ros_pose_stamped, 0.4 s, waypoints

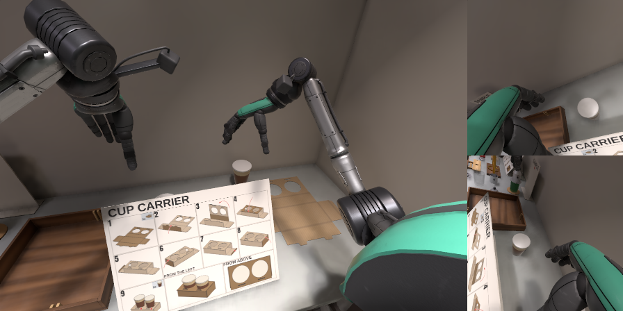R 477 -318 350, -11 17 -98, 82 57 0, 96, tips 15 -12 123, 21 106 124, 4 106 125, -13 107 122, -28 104 102. L 496 -41 410, 0 0 -100, -100 0 0, 96, tips 15 12 123, 21 -106 124, 4 -106 125, -13 -107 122, -28 -104 102. Base. Head -31 31. Camera 99 -46 624, 71 -44 -56, -51 -86 2
right_pose: {position: {x: 0.4770, y: -0.3182, z: 0.3501}, orientation: {x: -0.459, y: -0.883, z: -0.048, w: 0.088}}
right_gripper: {position: 0.0960}
right_thumb: {thumb_x: 0.0149, thumb_y: -0.0121, thumb_z: 0.1231}
right_index: {index_x: 0.0211, index_y: 0.1057, index_z: 0.1242}
right_middle: {middle_x: 0.0040, middle_y: 0.1063, middle_z: 0.1253}
right_ring: {ring_x: -0.0125, ring_y: 0.1067, ring_z: 0.1216}
right_little: {little_x: -0.0282, little_y: 0.1044, little_z: 0.1022}
left_pose: {position: {x: 0.4958, y: -0.0409, z: 0.4098}, orientation: {x: 0.707, y: -0.707, z: 0.001, w: 0.000}}
left_gripper: {position: 0.0960}
left_thumb: {thumb_x: 0.0151, thumb_y: 0.0120, thumb_z: 0.1231}
left_index: {index_x: 0.0211, index_y: -0.1057, index_z: 0.1242}
left_middle: {middle_x: 0.0040, middle_y: -0.1062, middle_z: 0.1253}
left_ring: {ring_x: -0.0125, ring_y: -0.1069, ring_z: 0.1216}
left_little: {little_x: -0.0281, little_y: -0.1044, little_z: 0.1022}
base: {forward: 0.0000, left: 0.0000, turn_left: 0.000}
head: {pan: -0.540, tilt: 0.548}

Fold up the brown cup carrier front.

right_pose: {position: {x: 0.4771, y: -0.3181, z: 0.3501}, orientation: {x: -0.459, y: -0.883, z: -0.048, w: 0.088}}
right_thumb: {thumb_x: 0.0149, thumb_y: -0.0120, thumb_z: 0.1231}
right_index: {index_x: 0.0211, index_y: 0.1056, index_z: 0.1243}
left_pose: {position: {x: 0.4959, y: -0.0405, z: 0.4099}, orientation: {x: 0.707, y: -0.707, z: 0.001, w: 0.000}}
base: {forward: 0.0000, left: -0.0083, turn_left: -0.005}
